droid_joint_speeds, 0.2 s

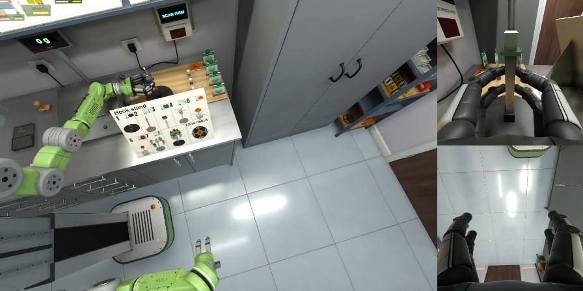R joints 2 9 67 34 125 141 34, 579 -210 142, 0 0 -100, 0 100 0, 126, tips 18 -74 147, 18 74 147, -18 74 147, -18 -74 147. L joints 70 4 63 10 110 -80 11, 495 644 160, 99 1 -13, 1 -100 -1, 9, tips 18 12 146, 18 -13 146, -18 -13 146, -18 13 146. Torso joints 825. Base. Camera 686 -49 1032, 6 31 -95, 97 -25 -2

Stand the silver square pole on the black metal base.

[0.00, 0.00, 0.00, 0.00, 0.00, 0.00, 0.00, 0.00, 0.000, 0.000, 0.000, 0.000, 0.000, 0.000, 0.000, 0.000, 0.000, 0.000, 0.000, 0.000, 0.00, 0.06, -0.13, -0.01, 0.03, 0.00, -0.08, 1.00, 0.000, 0.000, 0.000, 0.000, 0.000, 0.000, 0.000, 0.000, 0.000, 0.000, 0.000, 0.000, 0.000, 0.000, 0.000, 0.00]
